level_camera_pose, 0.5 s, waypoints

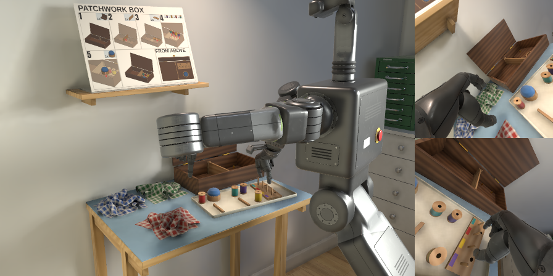R 221 537 1385, 13 99 5, -34 -1 94, 35, tips 15 12 125, 15 81 125, 6 43 74, -10 40 66, -21 39 60. L -75 432 1242, -6 94 33, 18 34 -92, 73, tips 15 -2 125, 24 -90 126, 6 -91 125, -10 -40 66, -21 -39 60. Base. Camera 604, 0 26 97, 100 2 0
R555634596513599505466499594035t500500500i500500500m500500500r500500500l500500500 L481608561494594533518534408073t500500500i500500500m500500500r500500500l500500500 B500500500

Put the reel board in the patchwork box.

R555641596513599505466500594035
